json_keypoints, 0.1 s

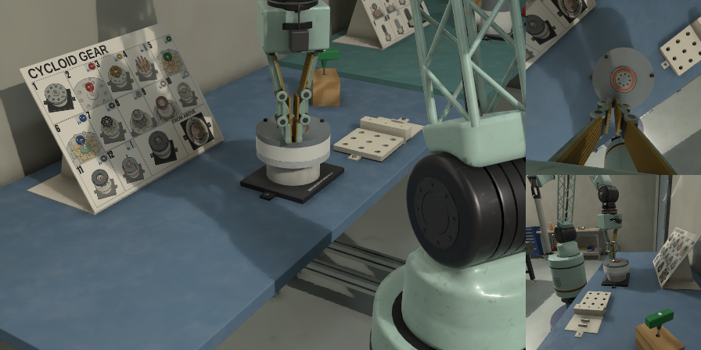R -79 -521 139, 0 0 -100, -90 43 0, 7. Base. Camera 691 471 653, -52 -74 -44, -81 58 -2
{"arm": {"points": [-78.8, -520.8, 259.0, -66.5, -526.6, 139.0, -90.7, -515.0, 139.0]}, "base": [0.0, 0.0, 0.000]}

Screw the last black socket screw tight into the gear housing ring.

{"arm": {"points": [-78.8, -520.7, 258.1, -71.5, -527.9, 138.1, -85.7, -513.6, 138.1]}, "base": [0.1, -0.1, 0.000]}
